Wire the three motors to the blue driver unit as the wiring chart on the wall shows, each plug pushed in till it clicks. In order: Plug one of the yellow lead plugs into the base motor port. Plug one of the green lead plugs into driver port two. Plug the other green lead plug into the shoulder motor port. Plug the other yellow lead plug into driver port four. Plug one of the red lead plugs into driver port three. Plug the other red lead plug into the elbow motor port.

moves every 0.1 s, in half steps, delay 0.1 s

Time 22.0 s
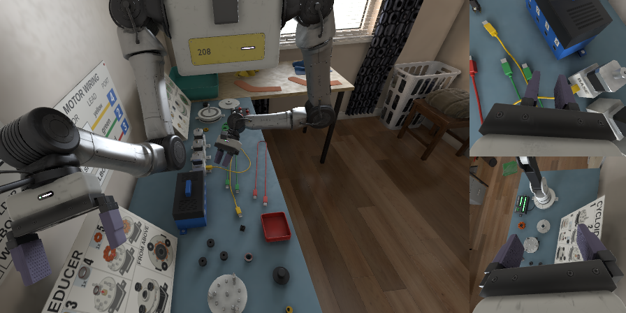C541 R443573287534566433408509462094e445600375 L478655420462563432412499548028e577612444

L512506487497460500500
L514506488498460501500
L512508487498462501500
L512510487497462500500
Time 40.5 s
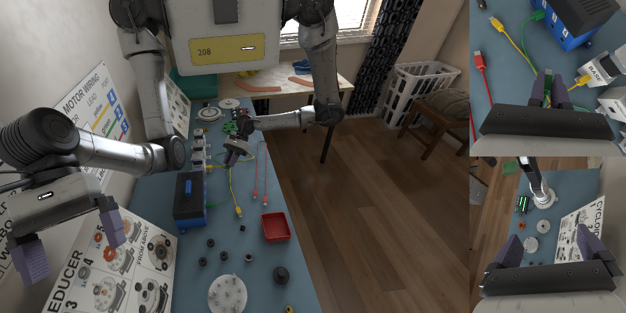C541 R443573287534566433408509462094e445600375 L485658425451560437421501561015e585610442

L481500551501536502500
L481502551501536502500
L481500551500538500500
L481500551500538500500
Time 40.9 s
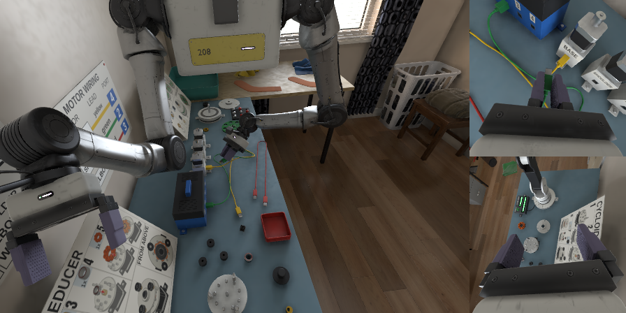C541 R443573287534566433408509462094e445600375 L481658435438560450438500578015e587609440

L481500551500538500500
L481500551500538500500
L482502550500538500500e489502462
L481506548502538499500
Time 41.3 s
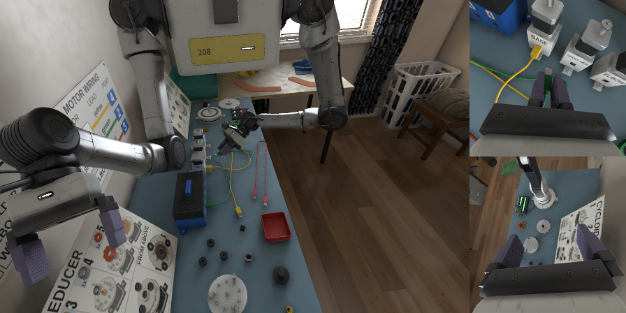C541 R443573287534566433408509462094e445600375 L477658446426560469462501592015e586609435

L473522536502538499500
L467534523501534502500
L463532509501524502500
L464522502500514500500
